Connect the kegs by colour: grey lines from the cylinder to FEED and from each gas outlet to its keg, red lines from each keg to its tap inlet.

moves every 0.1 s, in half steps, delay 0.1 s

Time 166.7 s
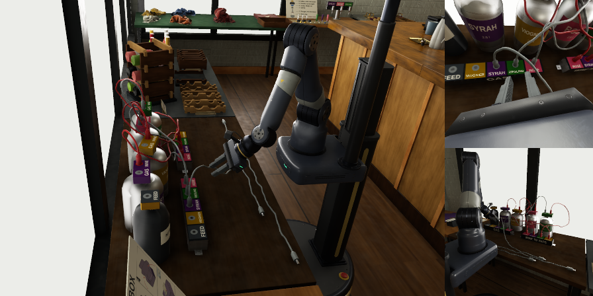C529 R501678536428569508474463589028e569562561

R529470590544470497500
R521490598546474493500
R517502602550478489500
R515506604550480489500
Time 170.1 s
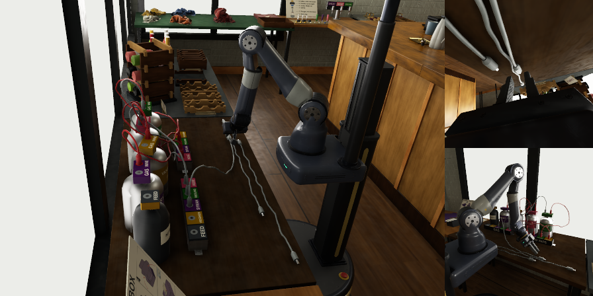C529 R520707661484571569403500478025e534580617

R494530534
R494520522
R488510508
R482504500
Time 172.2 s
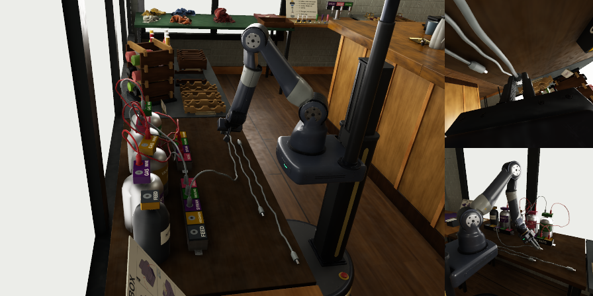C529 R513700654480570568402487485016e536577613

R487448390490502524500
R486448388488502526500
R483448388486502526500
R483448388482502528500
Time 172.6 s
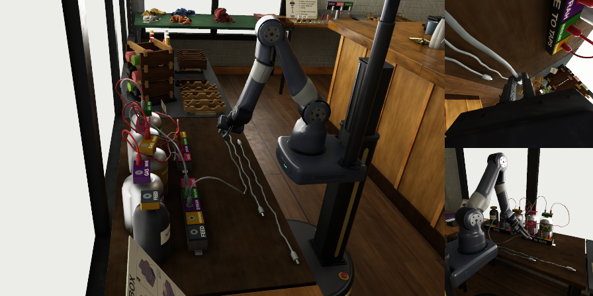C529 R509688629468571563406468489016e546566595

R485448388478502530500
R485446388476504530500
R484446386472506528500
R482446386470506528500
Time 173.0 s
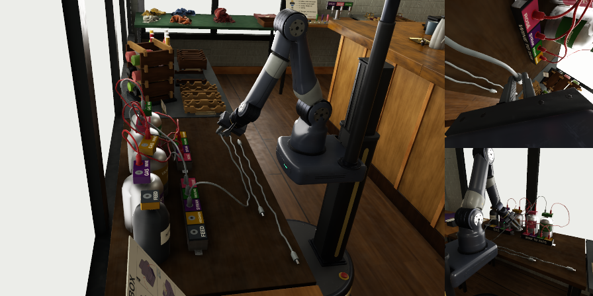C529 R506677604454572553415447498016e562557585

R482446386466508528500
R482446384462510525500
R482446384460512523500
R480446386458512519500
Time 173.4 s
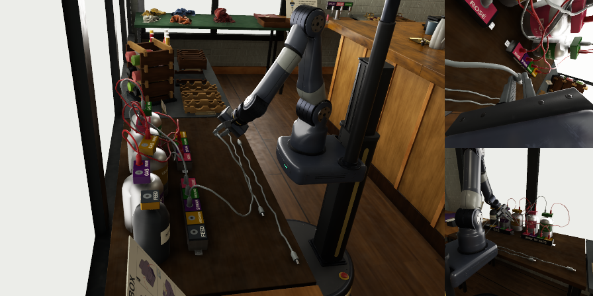C529 R502665578443573537428434520016e576553582

R480446386456514517500
R480446384454516515500
R472450386456518511500
R457456391456518507500
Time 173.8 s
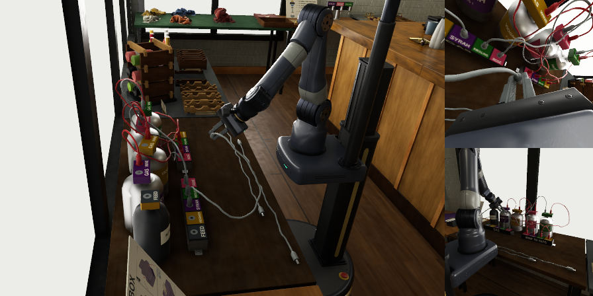C529 R497652549437575518441438553016e582551581

R439468397458520505500
R427476403462522505500
R419478403462524503500
R419478405462522503500
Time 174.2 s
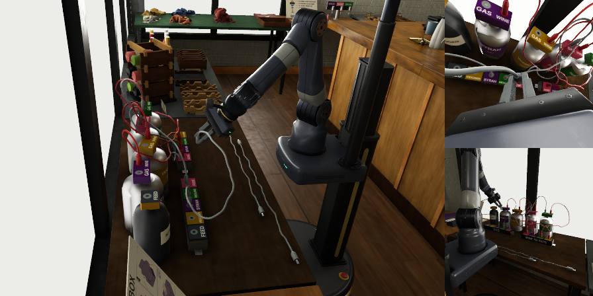C529 R485647529436577507452453575016e576554575

R417478405460522503500
R419478409460522503500
R413478411460520503500
R409482419462518503500
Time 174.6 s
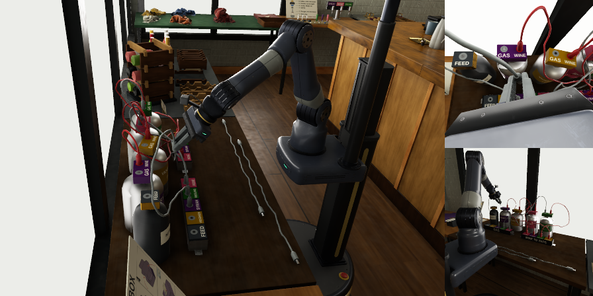C529 R467642508435576496468478592016e564562565

R405490443468518506500
R406498469476516508500
R426502487484510506500
R450500495490506504500
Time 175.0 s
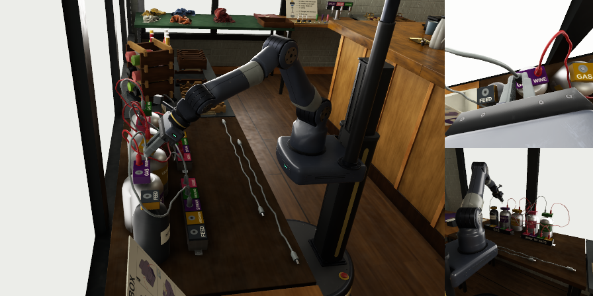C529 R447641496432572488480497598016e552574556

R474498502496504504500
hold
hold
hold
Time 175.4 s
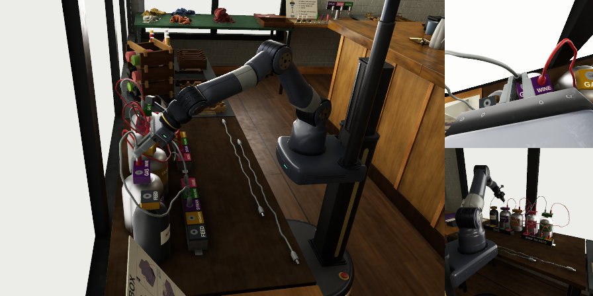C529 R442641496431571487482500598016e547578555

hold
hold
R502498506
R502496506
hold
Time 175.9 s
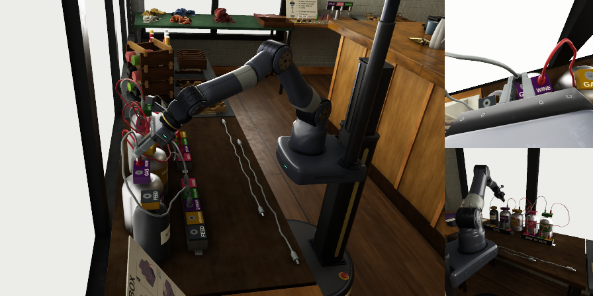C529 R442641496431571488482500598016e547578555

hold
hold
R504514502
R506530502
R506538500
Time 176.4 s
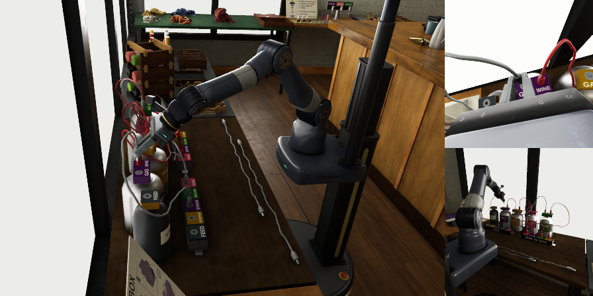C529 R442643496431571488482500598016e547578555

R504536500
R502526502
R502518504
R502514504
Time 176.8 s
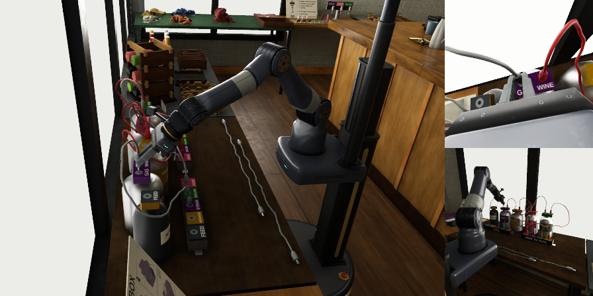C529 R443650496430571488482500598016e546580554

R502514502
hold
hold
hold
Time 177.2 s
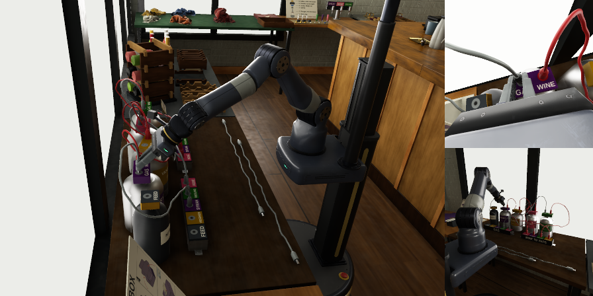C529 R443653496430570488482500598016e546580553

R504512502
R504524502
R504532502
R504534502
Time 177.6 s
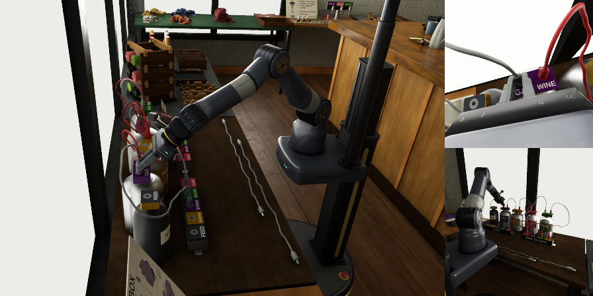C529 R443655496429570488482500598016e545581553

R504538502
R502542502
hold
R502532502
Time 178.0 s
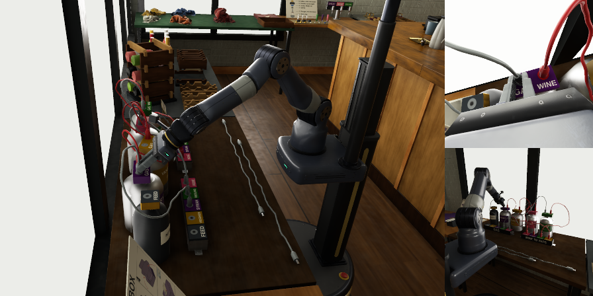C529 R443656496428568487482500598016e545581553

R502520502
R502506502
R502498502
R504494502500500496500
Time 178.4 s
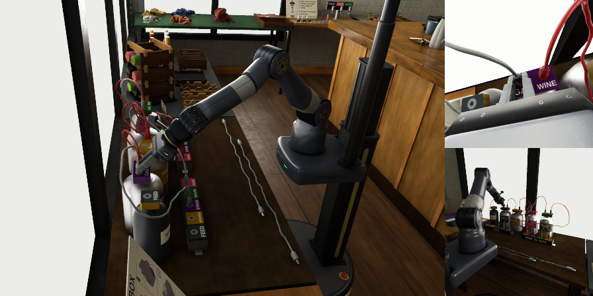C529 R443656496430570488482500598016e545581553

R504492502
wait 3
R502496502
hold
hold
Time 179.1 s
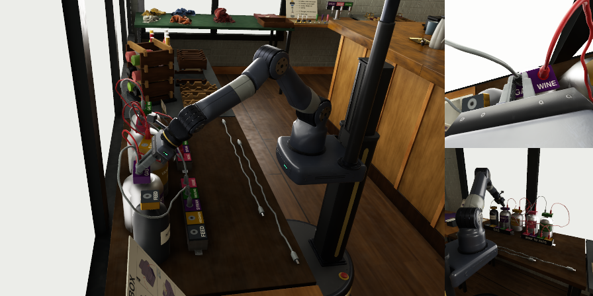C529 R443656496431571488482500598016e545581553

hold
R502498502
hold
hold
hold
R502498502500500500512
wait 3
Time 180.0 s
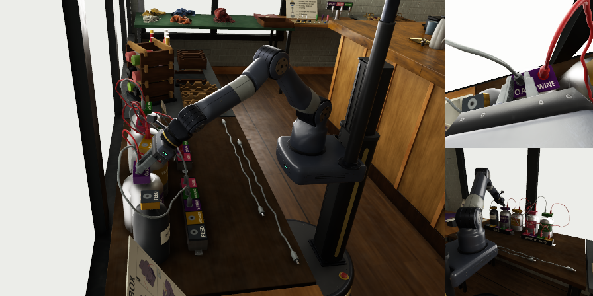C529 R443656496431571488482500598028e545582553

R506492504
R524474506
R550458513498502498500
R584454521494506494500
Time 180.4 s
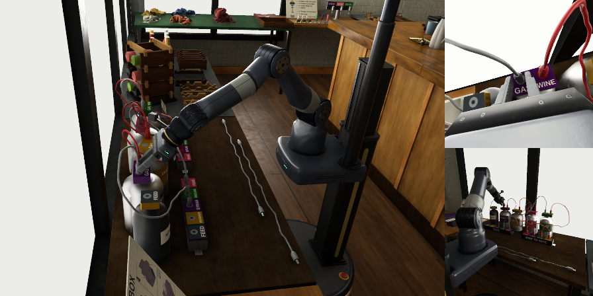C529 R444654496431571488482500598028e547579553

R610464529490510488500
R624480536488514482500
R626496538488518480500
R630500538486518478500
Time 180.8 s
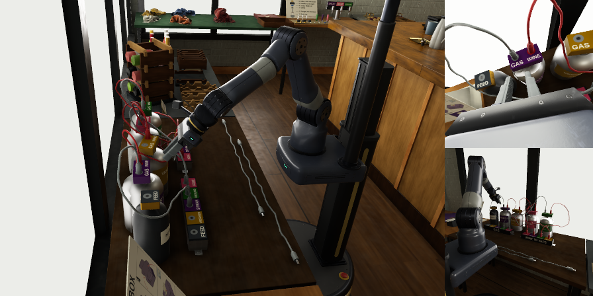C529 R466646502436576487489507599028e561565561

R631500540484518478500
R629502540484520476500
R621508540484522474500
R601524539480526468500
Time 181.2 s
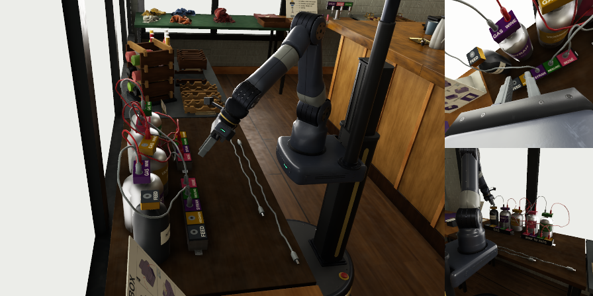C529 R494647509447583487505519598028e576555571

R580540537475532462500
R560550535475534460500
R552552533475532460500
R550552533473532460500
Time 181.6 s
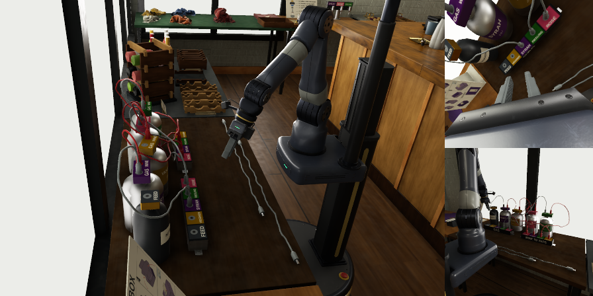C529 R512654517466592481533530589028e582552578

R548552533473534462500
R548552533475532462500
R550554533475532462500
R550556531476530464500
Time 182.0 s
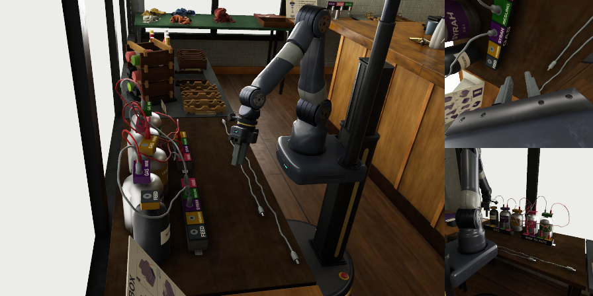C529 R523666524487594468562533571028e579552581

R550558531476528466500
R550560531476528466500
R548558531476528466500
R550562531476530466500
